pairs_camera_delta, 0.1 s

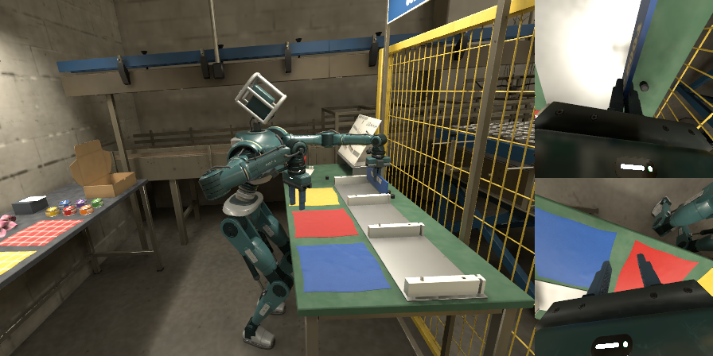R 110 96 1006, 6 95 31, -51 -24 83, 46. L 580 6 1453, 7 95 32, 100 -6 -4, 4. Base. Camera 559, -7 -95 -30

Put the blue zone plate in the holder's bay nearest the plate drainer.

R: position x=+0 y=+0 z=+0 | L: position x=+0 y=+5 z=+2 grip=-4 | base forward=+0 left=+0 turn_left=+0.0
